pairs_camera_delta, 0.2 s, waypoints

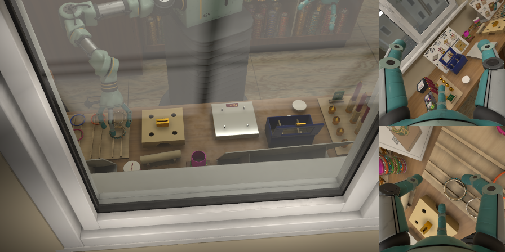R -284 5 1566, 5 92 38, -5 -38 92, 87, tips 0 -51 146, 44 26 146, -44 26 147. L 495 -433 1536, -47 74 -48, -86 -27 43, 142, tips 0 82 147, 71 -41 147, -71 -41 147. Base. Camera 1294, -2 -62 -78

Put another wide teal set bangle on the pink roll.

R: position x=+0 y=+3 z=+3 rotation rx=+0.1 ry=-0.1 rz=+0.0 thumb thumb_x=+0 thumb_y=+0 thumb_z=+0 index index_x=+0 index_y=+1 index_z=+1 middle middle_x=+0 middle_y=+0 middle_z=+0 | L: position x=+0 y=+0 z=+0 rotation rx=-0.1 ry=+0.0 rz=-0.1 | base forward=+0 left=+0 turn_left=+0.0
